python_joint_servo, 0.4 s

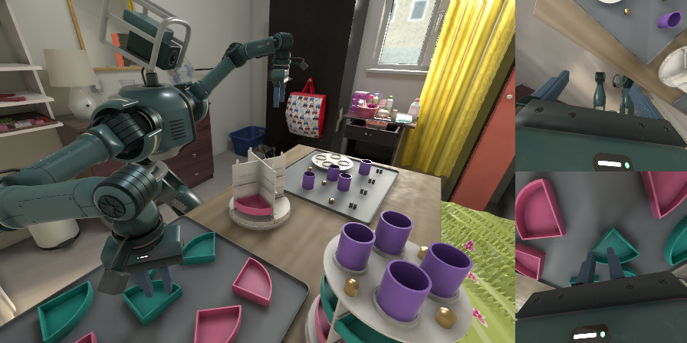R joints 124 104 -111 103 -92 104 -113, 302 -543 859, 0 4 -100, -91 -41 -2, 22. L joints 137 31 -115 84 -51 97 39, 460 170 1067, 0 0 -100, -12 -99 0, 110. Torso joints 258. Base. Camera 515 -791 1240, -13 88 -46, 99 15 2
right.servo_j([2.170, 1.807, -1.939, 1.804, -1.611, 1.809, -1.970])
right.gripper.move(0.022)
left.servo_j([2.389, 0.543, -2.008, 1.466, -0.899, 1.687, 0.687])
left.gripper.move(0.110)
torso.move(0.258)
base.move(0.000, 0.000, 0.000)

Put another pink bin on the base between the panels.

right.servo_j([1.925, 1.939, -1.671, 1.662, -1.668, 1.815, -1.972])
left.servo_j([2.390, 0.542, -2.008, 1.464, -0.898, 1.689, 0.686])
torso.move(0.257)
